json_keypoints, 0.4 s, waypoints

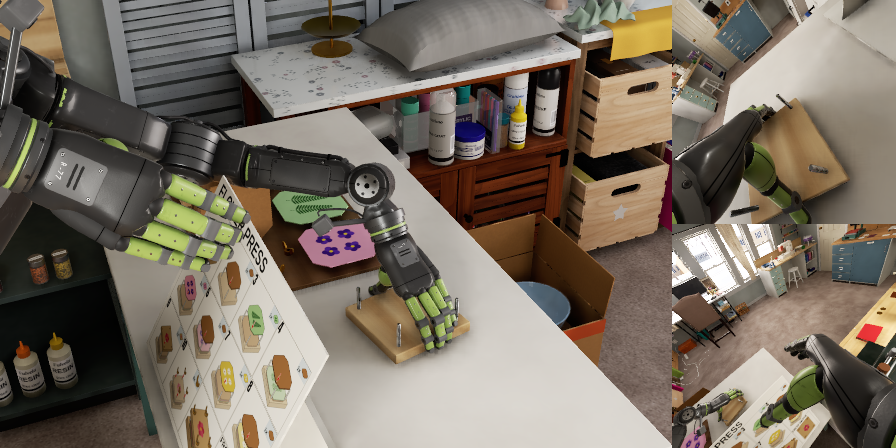R 412 -241 479, 38 68 -63, 82 -56 -11, 96, tips 15 -12 123, 21 106 124, 4 106 125, -13 107 122, -28 104 102. L 621 165 4, 0 3 -100, -55 84 2, 96, tips 16 33 110, 21 -127 110, 4 -126 112, -13 -126 109, -29 -118 91. Base. Camera 580 -900 870, -4 84 -54, 100 3 -4
{"right": {"points": [366.6, -322.3, 554.3, 364.2, -208.4, 485.0, 459.7, -273.1, 472.5], "thumb": [14.9, -12.0, 123.1], "index": [21.1, 105.6, 124.2], "middle": [3.9, 106.3, 125.3], "ring": [-12.5, 106.7, 121.6], "little": [-28.2, 104.4, 102.2]}, "left": {"points": [620.6, 161.7, 123.8, 589.3, 213.4, 5.0, 652.7, 116.3, 2.6], "thumb": [15.9, 33.2, 109.6], "index": [21.4, -126.8, 109.8], "middle": [3.8, -126.1, 111.6], "ring": [-12.5, -125.6, 109.1], "little": [-28.6, -117.8, 91.4]}, "base": [0.0, 0.0, 0.000]}

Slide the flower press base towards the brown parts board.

{"right": {"points": [366.9, -322.5, 554.2, 364.4, -208.6, 484.9, 459.9, -273.3, 472.4]}, "left": {"points": [619.9, 198.0, 122.1, 588.8, 250.0, 3.4, 651.5, 152.4, 0.9], "thumb": [14.7, 30.6, 110.9], "index": [21.3, -122.5, 112.4], "middle": [3.8, -124.8, 112.1], "ring": [-12.5, -123.8, 110.0], "little": [-28.1, -118.4, 90.7]}, "base": [0.1, 0.0, 0.000]}
